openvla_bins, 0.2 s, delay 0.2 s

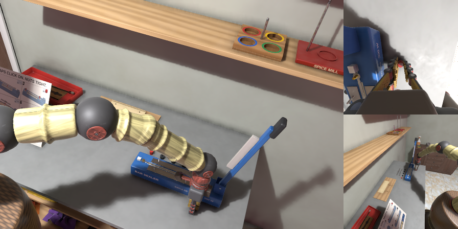R 83 369 1173, -9 73 68, -35 61 -71, 16. Base. Camera 1081, 9 -73 -68

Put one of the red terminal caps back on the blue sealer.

130 115 116 128 128 128 14 128 128 128
